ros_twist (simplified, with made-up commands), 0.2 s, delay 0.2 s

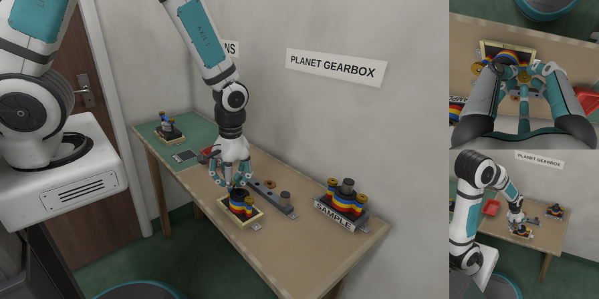R 431 -100 85, 0 0 -100, 69 73 0, 27, tips 0 -22 146, 21 -8 146, 13 18 146, -12 17 145, -21 -6 145. Base. Camera 106 -549 511, 49 72 -50, 82 -57 -2

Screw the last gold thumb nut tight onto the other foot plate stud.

twist: {linear: {x: -0.001, y: -0.001, z: -0.009}, angular: {x: 0.00, y: 0.00, z: 0.00}}
gripper: {position: 0.030}
thumb: {thumb_x: 0.000, thumb_y: -0.007, thumb_z: 0.000}
index: {index_x: 0.006, index_y: 0.000, index_z: 0.000}
middle: {middle_x: 0.005, middle_y: 0.004, middle_z: 0.000}
ring: {ring_x: -0.006, ring_y: 0.002, ring_z: 0.005}
little: {little_x: -0.005, little_y: -0.005, little_z: 0.000}
cmd_vel: {linear: {x: 0.000, y: 0.000}, angular: {z: 0.00}}
